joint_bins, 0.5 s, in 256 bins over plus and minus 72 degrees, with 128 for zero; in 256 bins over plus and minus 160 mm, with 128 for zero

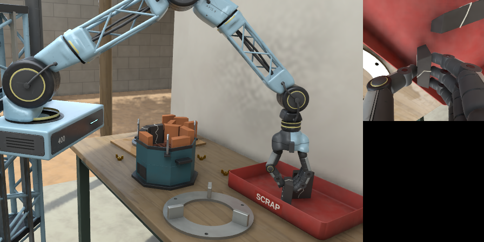R joints -22 52 -8 85 7 40 11, 818 217 101, 8 0 -100, 100 0 8, 20, tips 0 -23 175, 30 21 177, 0 21 177, -30 21 177. Torso joints 480. Base. Camera 679 -915 576, -19 95 -26, 98 21 5

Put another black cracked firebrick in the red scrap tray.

128 128 128 128 128 128 128 63 128 110 131 128 141 130 128 141 130 128 141 130 128 128 128 128
